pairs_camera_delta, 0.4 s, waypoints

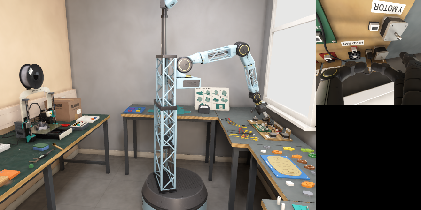R 1047 115 2094, 56 74 37, 4 -47 88, 13, tips 0 -19 157, 30 95 176, 0 17 162, -30 96 176. Base. Camera 635, 0 -98 -21

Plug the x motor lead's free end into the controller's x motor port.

position x=-88 y=-28 z=-48 rotation rx=+2.9 ry=+5.7 rz=+16.0 grip=+9 thumb thumb_x=+0 thumb_y=-4 thumb_z=+0 index index_x=+0 index_y=+28 index_z=-17 middle middle_x=+0 middle_y=+4 middle_z=-2 ring ring_x=+0 ring_y=+27 ring_z=-17 | base forward=+0 left=+0 turn_left=+0.0
